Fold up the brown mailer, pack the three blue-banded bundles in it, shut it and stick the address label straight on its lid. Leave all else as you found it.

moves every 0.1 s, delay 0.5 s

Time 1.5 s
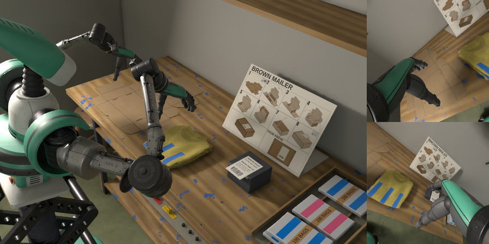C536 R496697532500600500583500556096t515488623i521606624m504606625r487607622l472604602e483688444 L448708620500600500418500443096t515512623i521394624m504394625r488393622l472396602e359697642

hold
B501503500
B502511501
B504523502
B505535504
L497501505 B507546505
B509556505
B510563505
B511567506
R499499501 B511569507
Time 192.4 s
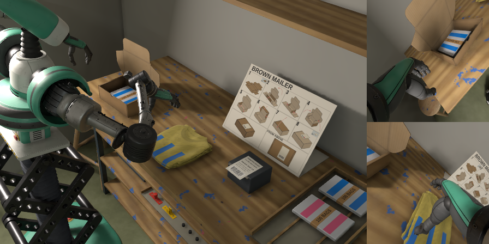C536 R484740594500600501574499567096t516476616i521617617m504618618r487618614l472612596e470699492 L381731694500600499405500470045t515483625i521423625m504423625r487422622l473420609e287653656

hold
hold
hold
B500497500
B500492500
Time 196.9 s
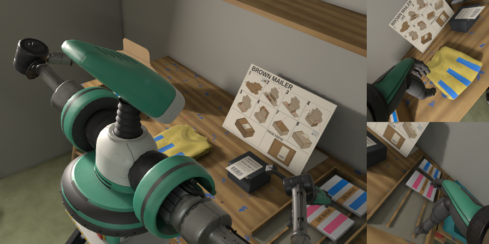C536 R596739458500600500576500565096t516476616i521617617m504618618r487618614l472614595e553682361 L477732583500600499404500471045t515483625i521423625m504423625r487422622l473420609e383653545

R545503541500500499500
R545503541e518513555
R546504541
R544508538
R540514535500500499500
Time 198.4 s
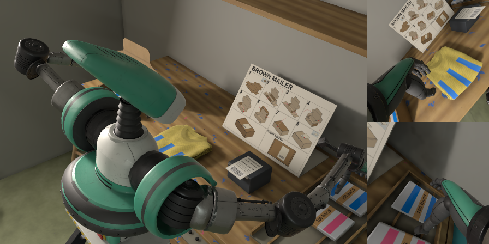C536 R647750503499600500576501565096t516476616i521617617m504618618r487618614l472614595e572703425 L478732583500600499404500471045t515483625i521423625m504423625r487422622l473420609e383653545

R505531503
R503527502
R500523500
R499518499t499501501i500498502m500498502r500499501l500497502
R500510499t500508505i500492505m500492505r500493505l500492506
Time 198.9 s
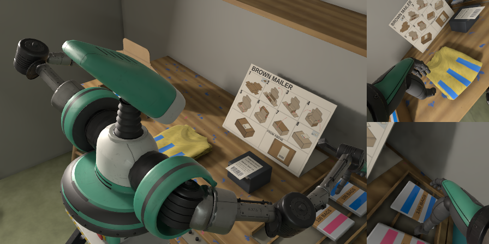C536 R647751503500600500576500565096t516476616i521617617m504618618r487618614l472614595e571704425 L478731583500600499404500471045t515483625i521423625m504423625r487422622l473420609e383653545

Rt500512507i500488507m500488507r500490507l500489508
Ri500491505m500488505r500489506l500489507
Rt500504502i500502499m500488503r500488503l500492504
Rt500518505i499492503m500499500r500499500l500501499
Rt500533506i499485504m500497499
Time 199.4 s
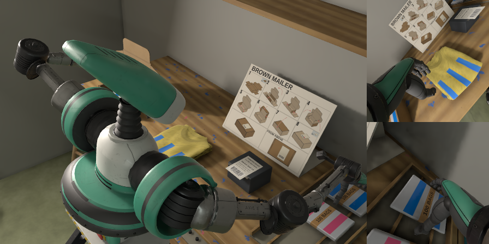C536 R649764504500600500576500565096t515476616i521617617m504618618r487618614l472613596e569707431 L478731583500600499404500471045t515483625i521423625m504423625r487422622l473420609e383653545

R500501500t499545505i499479505m500493500r501496502
Rt499541504i500478505m500490501r501495501
Rt499538504i500477506m500488502r501493502
hold
Rr501494502
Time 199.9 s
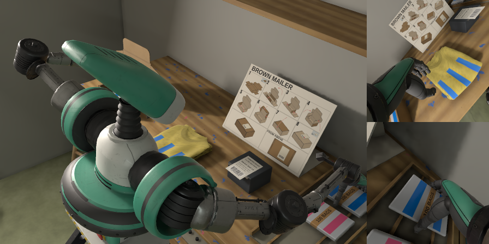C536 R649765504501600500576499565096t516481620i521611621m504608624r487607620l473599605e569708431 L478731582500600499404500471045t515483625i521423625m504423625r487422622l473420609e383653545

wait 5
R500499500
R500495499
R500482499
R499467498
R493453495e509486477
R486449488500501500500t498537504i499477506r500493502
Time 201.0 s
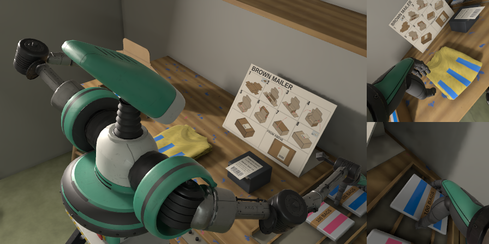C536 R649765504500600500576500565096t515486622i521612621m504610623r487610620l472603603e569707431 L478731582500600499404500471045t515483625i521423625m504423625r487422622l473420609e383653545

R472457479
R459470472
R448482466
R443486466
R439490472e490493448
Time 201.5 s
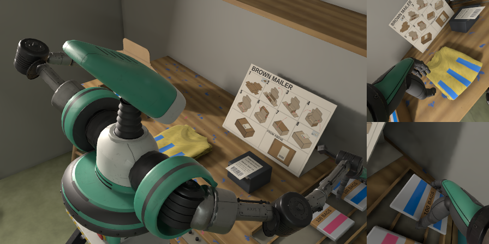C536 R648755503501600500576499565096t515486622i521611621m504610623r488610620l472603603e571705426 L478731583500600499404500471045t515483625i521423625m504423625r487422622l473420609e383653545

R436492482500499501500e491491460
R433496497e493495477
R432499510500498502500e497502493
R431499517
R431501518499498501500
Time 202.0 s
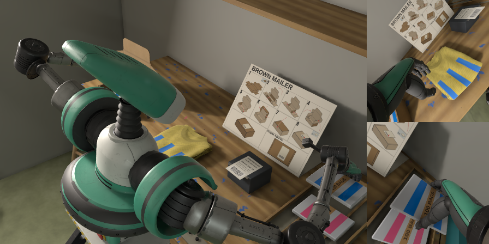C536 R627741490501600500576499565096t514486622i521611621m504610623r487610620l472603603e571703399 L478731582500600499404500471045t515483625i521423625m504423625r487422622l473420609e383653545

R432500518
R434500522500498501500
R441500533t500536504i500476505m501489501
R449499545e503518561
R453500553e499514570
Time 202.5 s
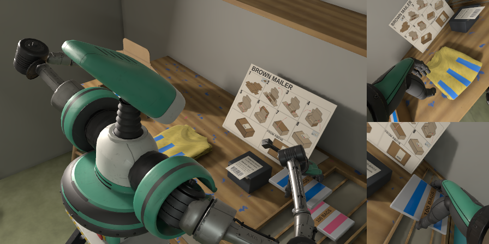C536 R595739489501600500575499566096t514486622i521611621m504610623r487610620l472603603e568702388 L478732582500600499404500471045t515483625i521423625m504423625r487422622l473420609e383653545

R453500554e493511571
R453500553e487509569
R453499552e482505567
R453499552e477501564
R453499552e472498561
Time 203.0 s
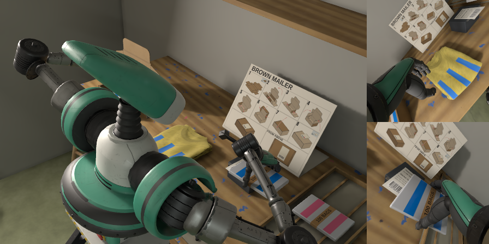C536 R564740503500600500574500567096t514485622i521610621m505609623r487609620l472603603e569711406 L478731582500600499404500471045t515483625i521423625m504423625r487422622l473420609e383653545

R453500552e468496558
R456500549e466494551
R471499532t501537505i499478506
hold
R500499500
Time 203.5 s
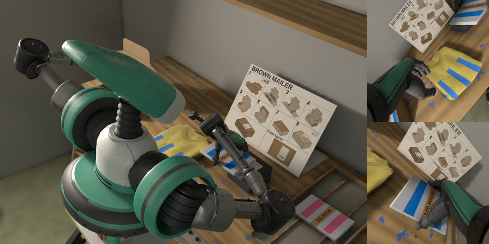C536 R542740530500600499574500567096t514485622i521610621m505609623r487609620l472603603e562714441 L478731582500600499404500471045t515483625i521423625m504423625r487422622l473420609e383653545

hold
hold
hold
hold
B500502500
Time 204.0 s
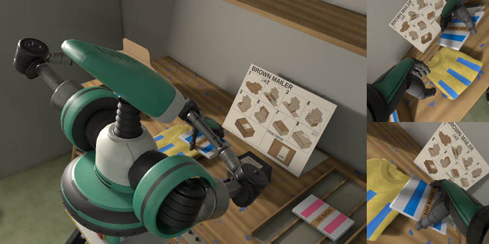C536 R525741549501600499574500567096t515485622i521610622m505609623r487609620l472603603e549712461 L477732583500600499404500471045t515483625i521423625m504423625r487422622l473420609e383653545

B499505500
B499510501
B498514502
B498518502
B497522502
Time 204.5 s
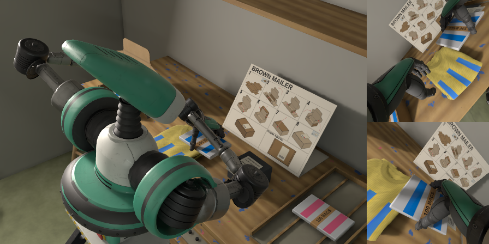C536 R525741549500600500574500567096t515485622i521610622m505609623r487609620l472603603e550712461 L478732583500600499404500471045t515483625i521423625m504423625r487422622l473420609e383653545

Rt501536505m500490502 B497526502
B497529503
B496532503
B496536503
B495540503
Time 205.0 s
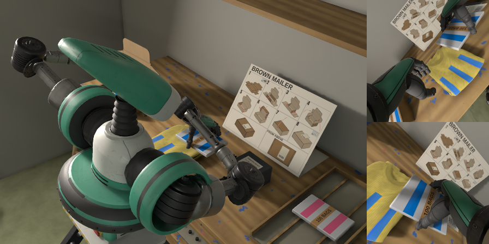C536 R521741553500600500574500568096t515485622i521610622m505609623r487609620l472603603e546712465 L474731586500600499404500470045t515483625i521423625m504423625r487422622l473420609e379653549

B495543504
B494545504
B494547504
B494550505
B494552505
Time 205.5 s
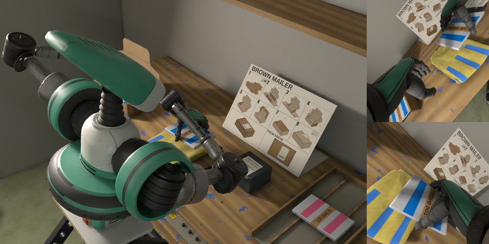C536 R510741564500600500573500568096t515485622i521610622m504609624r487609620l472603603e535712477 L462731597500600499405500469045t515483625i521423625m504423625r487422622l473420609e368653559

B493554505
B493556505
B493558505
B493559505
B492559505
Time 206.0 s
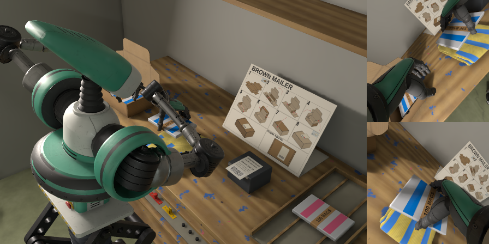C536 R492741581500600500572500569096t516485622i521610622m504609624r487609620l472603603e519712494 L444731613500600499405500468045t515483625i521423625m504423625r487422622l473420609e350653574

B492559506
B493559506
B493559506
B493559505
B493559505
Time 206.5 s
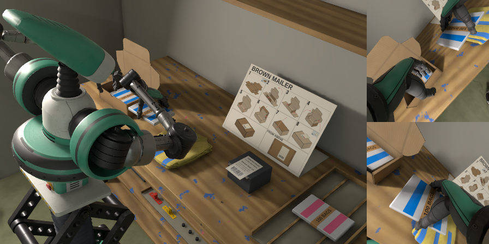C536 R470741602500600500571500571096t516485622i521610622m504609624r487609620l472603603e498712515 L421731634500600499406500467045t515483625i521423625m504423625r487422622l473420609e328653592

B493558505
Rt499536505i499477505r500493502 B493556505
B493555505
B493553505
B493551505
